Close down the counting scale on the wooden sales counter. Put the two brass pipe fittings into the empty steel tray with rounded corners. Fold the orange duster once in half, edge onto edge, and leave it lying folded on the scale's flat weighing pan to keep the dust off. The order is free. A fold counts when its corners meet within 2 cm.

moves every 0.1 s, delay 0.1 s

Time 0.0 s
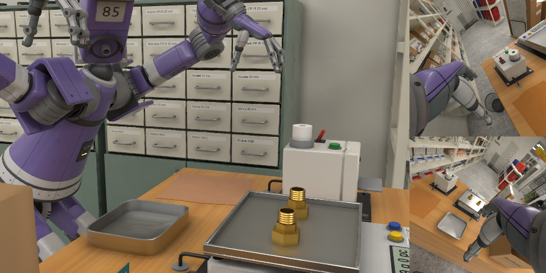C511 R439497443500600500594500465096t515488623i521606624m504606625r487607622e365493479 L535514534500600500406500535096t515512623i521394624m504394625r487393622e505497612

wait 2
Ri501500500r500489501
Ri502500500m501500500r500458494
Rm502500500r502436467
Rm502500500r503448447
Ri501500500r502477457
Rr501496478
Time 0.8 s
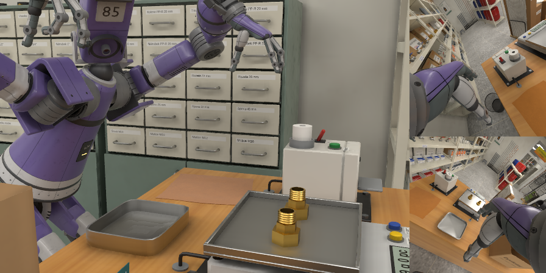C511 R439497443500600500594500465096t515488623i523606624m506606625r489543592e365493479 L535514534500600500406500535096t515512623i521394624m504394625r487393622e505497612

Rr500499493
Rr500500495
Rr500501496
Li501500500r500511501
Li502500500m501500500r500542494
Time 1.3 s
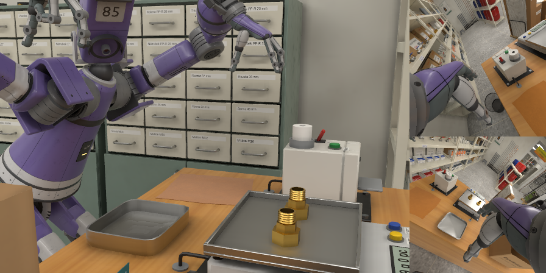C511 R439497443500600500594500465096t515488623i524605624m506606625r490540567e365493479 L535514534500600500406500535096t515512623i521394624m504394625r487393622e505497612

Li502500500m502500500r502564467
Lr503552448
Lr503525455
Li501500500r501503475
Lr500500492
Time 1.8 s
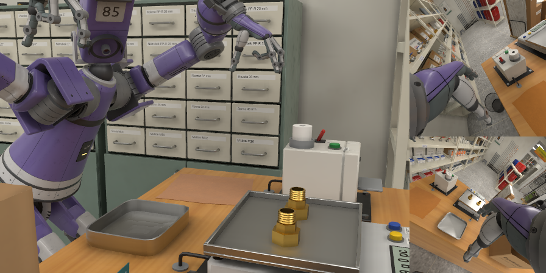C511 R439497443500600500594500465096t515488623i524605624m506606625r490540566e365493479 L535514534500600500406500535096t515512623i523394624m506394625r490461575e505497612

Ri500498501 Li500502501r500499496
R507503498t500506501i500491501m500494500 Lt500494501i500509501m500506500
R519508496500501499500t500511501i500486501m500488500 Lt500489501i500515501m500512500
R533515492499503498500t500511501i500488500m500488500 Lt500489501m500512500
R543520490499504497500t500513500i500490499m500488500 Lt500487500i500510499m500512500
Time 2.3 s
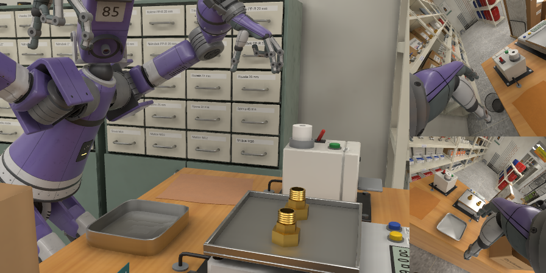C511 R442498442500600500594500465090t515493624i524596626m506601625r490540566e366493478 L535513535500600500406500535090t515507624i524404626m506400625r490460566e505497612

R549522489499504497500t500513500i500489500m500488500 Lt500487500i500511500m500512500
R551523488499504497500t500513500i500488500m500488500e527491492 Lt500487500i500512500m500512500
R552524488498504497500t500513500i500489500m500488500e529490494 Lt500487500i500511500m500512500
R551523488498504496500t500505500i500495500m500495500e531492494 Lt500495500i500505500m500505500
R551523488498504496500t500503500i500497500m500495500e535493494 Lt500497500i500503500m500505500
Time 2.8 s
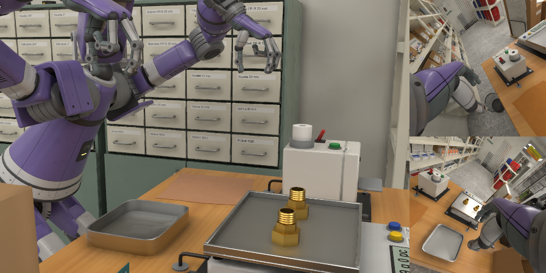C511 R467510436504600498591495458052t515513624i524578625m506582625r490540566e379489474 L535514534500600500406500535052t515487624i524422625m506419625r490460566e505497612

R553523487498504496500t500503500m500496500e539493495 Lt500497500m500504500
R552523487499504496500t500501500m500499500 Lt500498500i500502500m500502500
R551523487499505496500t500509499i500495499m500496499r500500499 Lt501487498i499507499m500506498r500500498
R551524487498505496500t500501500i500499500m500499500r500499500 Lt500498500i500501500m500502500r499500500
R551524488498504497500t500506499i500497500m500496499r500500499 Lt500501500i500498500m501500500
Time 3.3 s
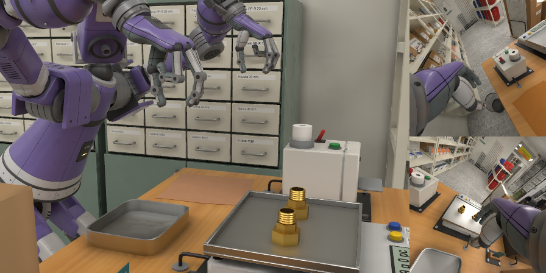C511 R494522430509600495587490452043t515518624i524575625m506576625r490540566e400486471 L535514534500600500406500535041t515481624i523426625m506425625r490460566e505497612

R552526488498503497500t500498500i500502500m500501500r500500501 Lr500500501
R550526488498503496500i500502500
R549527488498504496500e546520499
R547526489498504496500e545526498
R540524490498503497500e539527499
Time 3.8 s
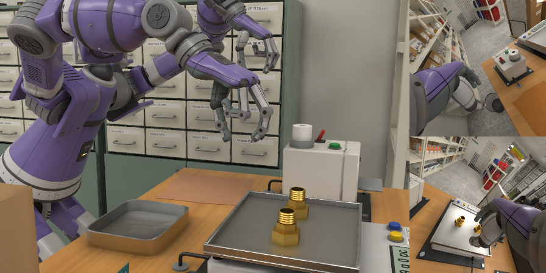C511 R520535424513599492583485447041t515519624i524575625m506575625r490540566e425492471 L535514534500600500406500535042t515482624i524425625m507425625r490460566e505497612

R531519492498502498500e531524501
R518510495e518515502
R507503498e507506501
hold
R500500500
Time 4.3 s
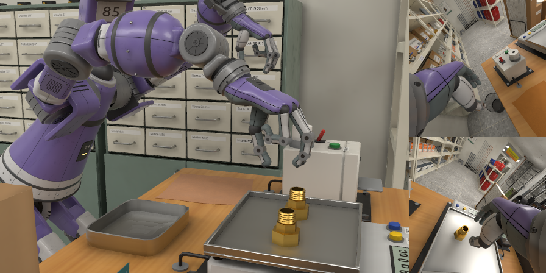C511 R534544421515598490581482445041t515519624i524575625m506576625r490540566e439502471 L535514534500600500406500535042t515482624i524425625m507425625r490460566e505497612

hold
hold
hold
R507509500
R515520499
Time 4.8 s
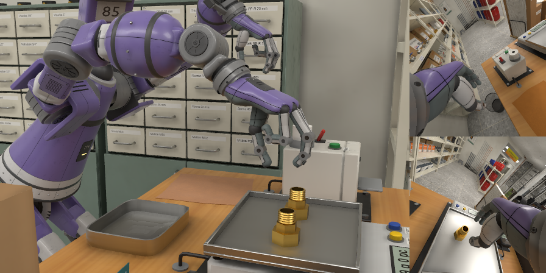C511 R534544421515598489581481445041t515519624i524575625m506576625r490540566e439502471 L535514534500600500406500535042t515482624i524425625m507425625r490460566e505497612

R517528499
R514529499e513520500
R507525500500500499500e505515497
R502521500e500510496
R500512500
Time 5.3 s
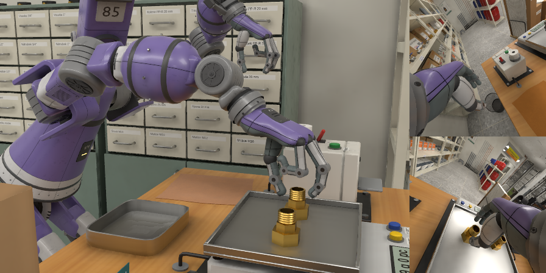C511 R540557420516598490581481445041t515519624i524575625m506576625r490540566e445510471 L535514534500600500406500535042t515482624i524425625m507425625r490460566e505497612

hold
R500500500
Rt500502500i500498500m500498500
Rt500508500i500492500m500492500
Rt500511500i500489500m500489500
Rt500510500i500489500m500489500
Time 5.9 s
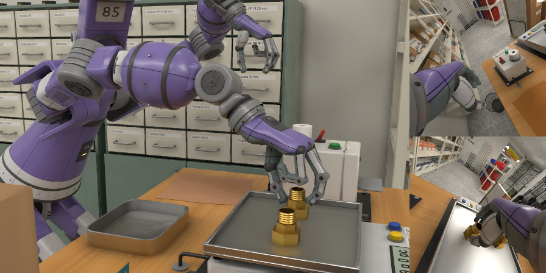C511 R540559421516598490581481445033t515523624i524571625m506571625r490540567e445511470 L535514534500600500406500535042t515482624i524425625m507425625r490460566e505497611

Rt500501500i500499500m500499500r500500499
Rt501507498i499498499m500499499r500500497
Rt502515495i499495498m500495497
Rt502519494i499492497m500492497r500500497
R500498500t501519494i499489497m500490496r500500497
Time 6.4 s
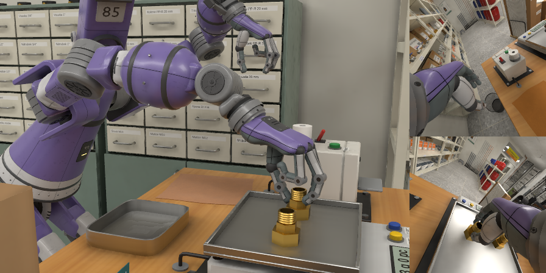C511 R540559421516598490581481445019t516531623i524565625m506566624r490540563e445511470 L535514534500600500406500535042t515482624i524425625m507425625r490460566e505497611

R499491500
R497483502t501519494i498489497m500490496r500500497
R492477505t502520493i498489497m500489496r500500497
R487474507t502522492
R487478507r500501497
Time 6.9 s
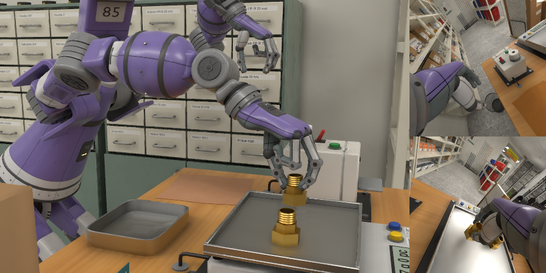C511 R538552422516598489581481445018t515531623i523564625m506565624r490540559e443508470 L535514534500600500406500535042t515482624i524425625m507425625r490460566e505497611

R491485506i499489496m499489496
R495493503
Rr500501499
hold
hold
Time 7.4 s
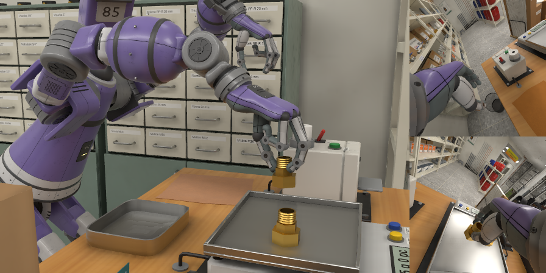C511 R534547423516598489581481445018t515531623i524563624m506564624r490542556e437502470 L535514534500600500406500535042t515482624i524425625m507425625r490460566e505497611

R489499505t503522492r500501499
R476500511500501500500
R461500517
R454500521500502500500
R450501523
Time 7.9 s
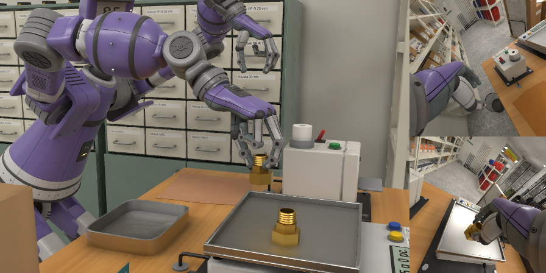C511 R523547428516598489580480444018t515531623i525563624m506563624r490543556e426497468 L535514534500600500406500535042t515482624i524425625m507425625r490460566e505497611

R448502523501502501500e445489498
R448502523
R449501523500502501500
R448501523
R448502523501502501500e447517500
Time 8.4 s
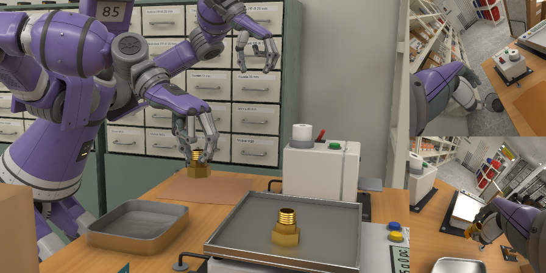C511 R497547440516598488578480441018t515531623i525563624m506563624r490543556e398494466 L535514534500600500406500535042t515482624i524425625m507425625r490460566e505497612

R452511521e452519502
R459521518500501501500e462517504
R474533512
R486541506
R495544501
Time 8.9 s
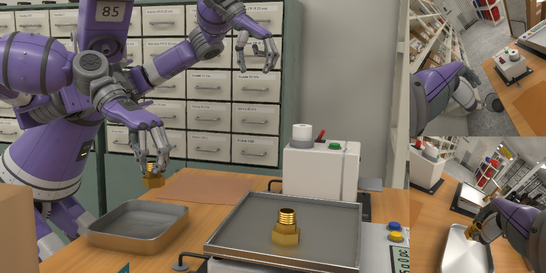C511 R477558449516598488577480440018t515531623i525563624m506563624r490543556e376503466 L535513535500600500406500535042t515482624i524425625m507425625r490460566e505497612

R499540500
R499531500
R499520500t503517495i498492498m500493498
R500509500t501506498i499497499m500498499
R500503500t500499500i500501500m500501500
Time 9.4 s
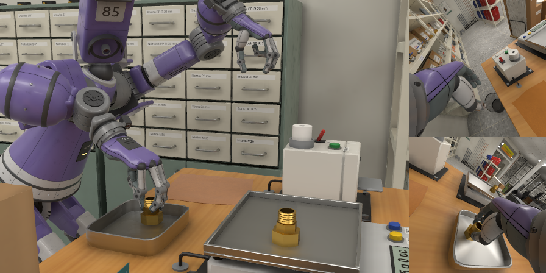C511 R476574449515598488577481440018t515531624i524564625m506564625r490543556e377512463 L535514534500600500406500535042t515482624i524425625m507425625r490460566e505497612

Ri500501500
Rt500498500i500501500m500501500
Rt500498500i500502500m500502500
Rt500493500i500506500m500506500r500499502
Rt500490500i499510500m500510500r500499505
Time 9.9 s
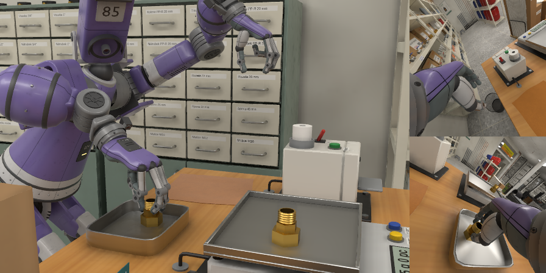C511 R476574449515598488577481440024t515528624i525567625m506567625r490543556e377512462 L535514534500600500406500535042t515482624i524425625m507425625r490460566e505497612

Ri499508500m501508500r500497506
Rt500495500i499504500r500498506
R500498500t500498501r500499505
R500487500r500500504
R500474499
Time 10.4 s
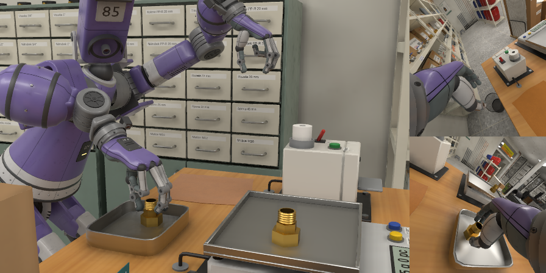C511 R476573449515598488577481440042t515518624i524575625m506576625r490540564e377512462 L535514534500600500406500535042t515482624i524425625m507425625r490460566e505497612

R501459499
R503451497500501500500
R511452489e506481506
R521459479499501499500e517486500
R530473470499501498500e527489496
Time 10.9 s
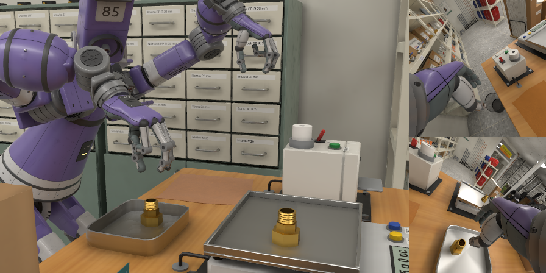C511 R479551446515598488577480439042t515518625i524575625m507576625r490540566e377503466 L535513535500600500406500535042t515482624i524425625m507425625r490460566e505497612

R536486464498501497500e535491494
R539495460498502497500e540491495
R539498460498502497500e543491497
R539498459497502497500
R539498459497502497500
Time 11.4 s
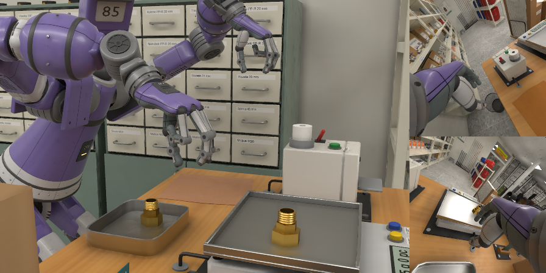C511 R499545427518597485574476438042t515518625i524575625m507576625r490540566e395497464 L535513534500600500406500535042t515482624i524425625m507425625r490460566e505497612

R540498458497502496500
R540498458497502496500
R538498460497502497500
R535498462497502497500
R528498469497501498500
